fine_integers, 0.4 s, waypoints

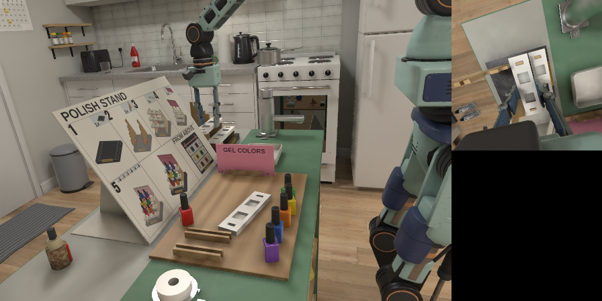R 661 -66 92, 0 0 -100, -100 2 0, 41. Base. Camera 271 905 376, 31 -88 -35, -95 -30 -8
66077,-6634,9237,-21982,22406,26,4130,0,0,0

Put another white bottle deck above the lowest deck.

66073,-6636,9234,-21978,22400,13,5251,-6,5,2
